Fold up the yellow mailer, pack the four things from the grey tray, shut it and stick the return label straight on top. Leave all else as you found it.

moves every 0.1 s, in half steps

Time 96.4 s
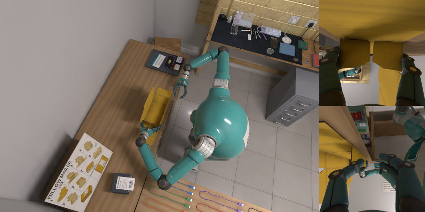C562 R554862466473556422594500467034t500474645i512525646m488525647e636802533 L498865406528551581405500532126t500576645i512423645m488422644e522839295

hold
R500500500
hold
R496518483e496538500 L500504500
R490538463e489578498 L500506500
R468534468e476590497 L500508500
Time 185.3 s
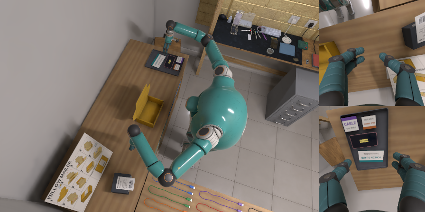C562 R531823557500600500461500408096t500442646i512556647m488556647e601782541 L477822351500600500443500418034t500526645i512475647m488475646e521780293

R487520501t500475496i500526494m500527494
R487522501t500476490i500527488m500527488
R487522501t500484491i500520489m500519489
R486522500500502500500t500488491
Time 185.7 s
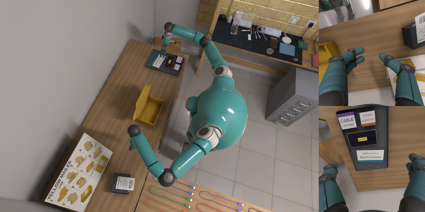C562 R527828558501600500461500408126t500411637i512589637m488589637e599784540 L477822351500600500443500418034t500526645i512475647m488475646e521780293

R486520500
R486522500t500497497
R487522501
R487520501
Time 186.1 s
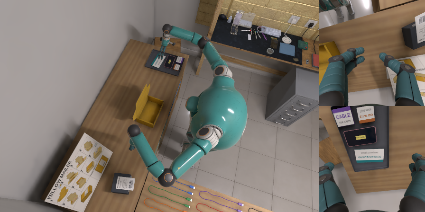C562 R525832558501600500460500408126t500407633i512592635m488591635e596787539 L477822351500600500443500418034t500526645i512475647m488475646e521780293

R487520501
R487522501502502501500
R487522501
R487522501
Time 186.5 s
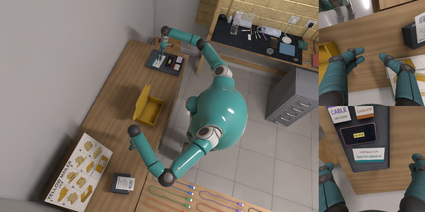C562 R522837558500600500459500409126t500407633i512592635m488592635e594789539 L477822351500600500443500418034t500526645i512475647m488475646e521780293

R488522504
R488522504
R488522504500502500500
R487520506
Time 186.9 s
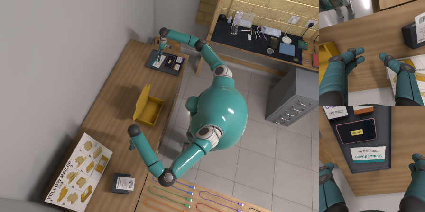C562 R519842559500600500459500409126t500407633i512592635m488592635e591791537 L477822351500600500443500418034t500526645i512475647m488475646e521780293

R489520507
R489522507
R490522508
R491522511500502500500
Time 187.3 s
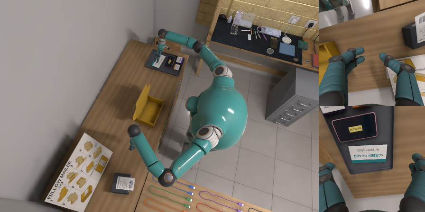C562 R517847561500600500459500409126t500407633i512592635m488592635e587793536 L477822351500600500443500418034t500526645i512475646m488475646e521780293

R493520512
R495520516
R497518517
R497516520
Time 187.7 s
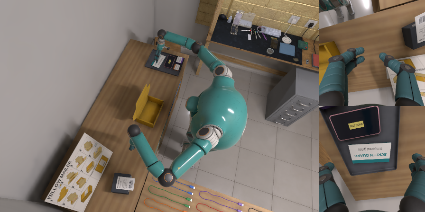C562 R516851564500600500458500409126t500407633i512592635m488592635e584794534 L477822351500600500443500418034t500526645i512475647m488475646e521780293

R497516520
R497518520500502500500
R497514517
R498508511
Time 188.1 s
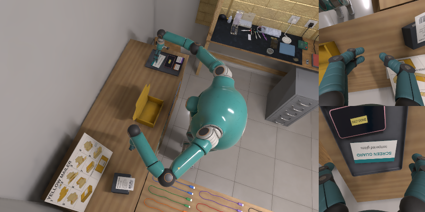C562 R515854568500600500457500410126t500407633i512592635m488592635e581794532 L477822351500600500443500418034t500526645i512475647m488475646e521780293

R500504504
hold
hold
R494530499
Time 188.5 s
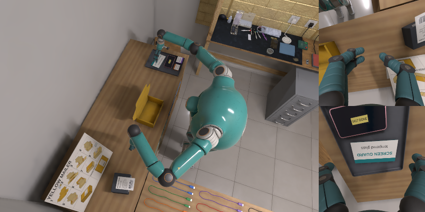C562 R515855568500600500457500410126t500407633i512592635m488592635e581795532 L477822351500600500443500418034t500526645i512475646m488475646e521780293

R490558496
R490572496500498500500
R494566499
R498554499
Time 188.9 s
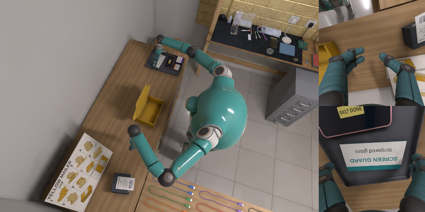C562 R514869567500600500458500409126t500407633i512592635m488592635e576800528 L476822351500600500443500418034t500526645i512475647m488475646e521780293

R500540500
R499526502
R498520499
R500510500
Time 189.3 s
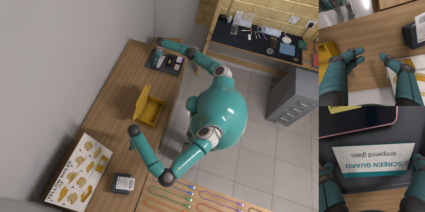C562 R513875567500600500458500409126t500407633i512592635m488592635e574802526 L476822351500600500443500418034t500526645i512475647m488475646e521780293

hold
hold
Rt500502502i500497501m500495503
Rt500510508i500490507m500489508
Rt500510508i500494504m500490507
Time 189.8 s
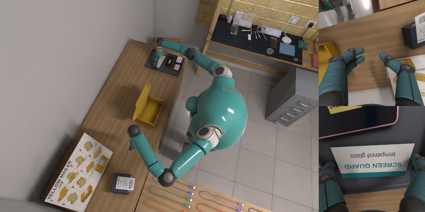C562 R513874568500600500458500409126t500410636i512588638m488587638e574803526 L477822351500600500443500418034t500526645i512475647m488475646e521780293

Rt500506504i500495503m500495503
Rt500507504i500494504m500495503
Rt500514507i500491505m500490505
Rt500526511i500482508m500480508
Rt500535512i500475509m500473509
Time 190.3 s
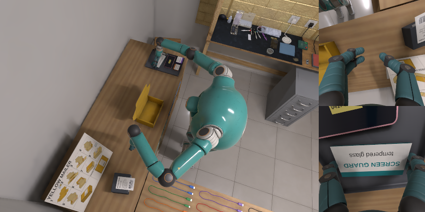C562 R513874568500600500458500409126t500414639i512584641m488583641e574802526 L477822351500600500443500418034t500526645i512475647m488475646e521780293

Rt500531510i500478507m500477508
Rt500528510i500481507m500479508
Rt500525509i500483506m500481507
Rt500524509m500482507
Rt500522508i500485506m500483506
Rt500519508i500487506m500485506
R500504500t500518507i500488505m500486506
R500500500
R501496498t500517507i500488505m500487506
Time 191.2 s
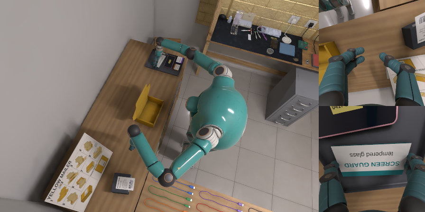C562 R513873568500600500458501409126t500416640i512583641m488583641e574802526 L477822351500600500443500418034t500526645i512475646m488475646e521780293

R499486497t500516507
R500448496i500489504m500487505
R500408488t500512505i500491504m500490504
R505396470
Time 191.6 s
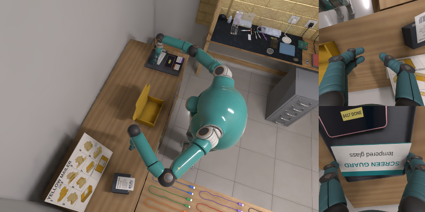C562 R513860566500600500458500409126t500416640i512583641m488583642e579799530 L476822351500600500443500418034t500526645i512475647m488475646e521780293

R508408449e548468532
R513430423t500515507i500489505m500488505
R514452405498498499500t500518507i500487505m500486505
R515476394i500486506m500485506
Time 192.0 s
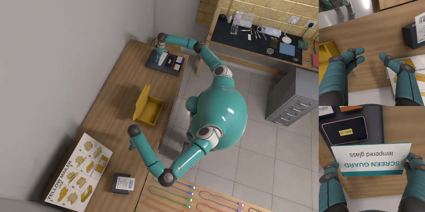C562 R516847549500600501459501409126t500416640i512583641m488583641e589794536 L477822351500600500443500418034t500526645i512475647m488475646e521780293

R514490391i500487505
R514500386498498499500i500486505
R514502386t500519508i500485506m500484506
R513502388t500520508
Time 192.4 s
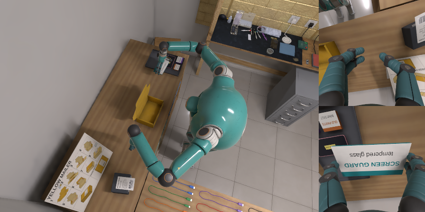C562 R519846525500600501460501409126t500416640i512583641m488582642e592797537 L477822351500600500443500418034t500526645i512475647m488475646e521780293

R513502388496498500500t500521508i500484506m500483506
R513502388t500520508i500485506
R513502388t500519508m500484506e472504488
R507502387e460494485
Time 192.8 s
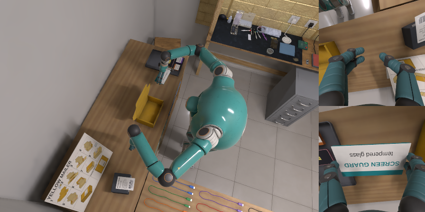C562 R522846501499600501460500408126t500416640i512582641m488582642e589800535 L477822351500600500443500418034t500526645i512475646m488475646e521780293

R499502388498498499500e449500475
R489504389t500518507i500487505m500486505e437498468
R477504389498498499500t500517507m500486506e429500458
R468508393m500487506
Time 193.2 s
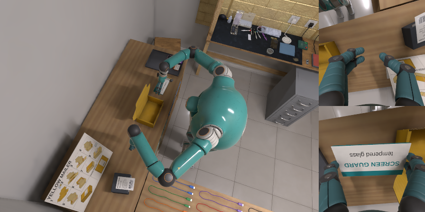C562 R518847477500600500462500408126t500416640i512582641m488582642e576800528 L477822351500600500443500418034t500526645i512475647m488475646e521780293

R461508396
R459508396498498499500e424492436
R458508398t500515506i500488505m500487505e426484433
R456506400t500514506m500488505
